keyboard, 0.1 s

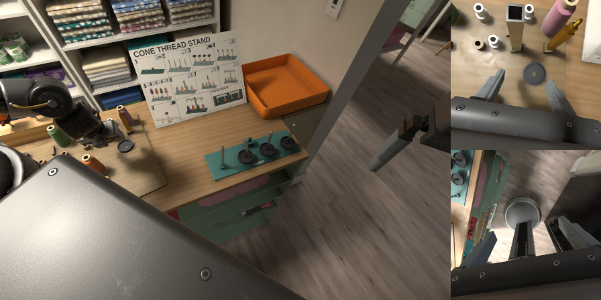R 272 255 132, 0 100 0, 87 0 -49, 110. L -403 574 458, -15 89 43, 95 1 31, 72. Base. Head 29 54. Camera 1524, 0 81 58, 100 0 0

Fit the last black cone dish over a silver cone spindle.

L> d4 f6 w6 i1 q1
